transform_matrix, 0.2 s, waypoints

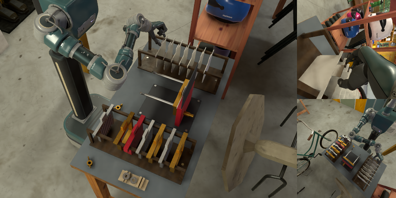R 377 276 987, 56 9 -82, -14 99 2, 35, tips 15 13 124, 15 81 126, 6 44 74, -10 40 66, -22 39 59. Base. Camera 878 -735 2048, -28 49 -82, 86 50 0
matrix: -0.818 -0.138 0.559 0.377 -0.104 0.990 0.092 0.276 -0.566 0.017 -0.824 0.987; gripper: 0.035; thumb: 0.015 0.013 0.124; index: 0.015 0.081 0.126; middle: 0.006 0.044 0.074; ring: -0.010 0.040 0.066; little: -0.022 0.039 0.059
base: 0.000 0.000 0.000

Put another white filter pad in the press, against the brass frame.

matrix: -0.818 -0.140 0.558 0.377 -0.103 0.990 0.096 0.276 -0.566 0.021 -0.824 0.971; gripper: 0.034; little: -0.021 0.039 0.059
